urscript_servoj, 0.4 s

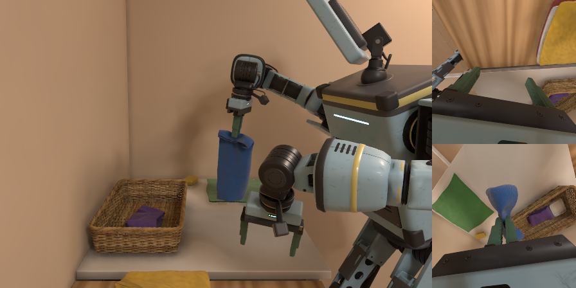R joints 140 47 -101 116 -75 92 -75, 435 -217 1107, 10 -7 -99, 61 79 0, 8. L joints 106 55 -89 98 -76 77 102, 496 249 953, -7 -33 -94, 88 -46 10, 98. Torso joints 449. Base. Camera 790 909 1337, -24 -94 -22, -97 24 3
servoj([2.4434, 0.8235, -1.7599, 2.0302, -1.3135, 1.6137, -1.3131]) # right
rq_move(236) # right
servoj([1.8528, 0.9522, -1.5490, 1.7030, -1.3278, 1.3498, 1.7817]) # left
rq_move(27) # left
set_torso([0.449])
set_base([0.000, 0.000, 0.0000])

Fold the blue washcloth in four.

servoj([2.4588, 0.6245, -1.7996, 1.8751, -1.2008, 1.5813, -0.6472]) # right
rq_move(240) # right
servoj([1.8511, 0.9556, -1.5485, 1.7004, -1.3266, 1.3506, 1.7753]) # left
set_base([0.000, 0.000, -0.0001])
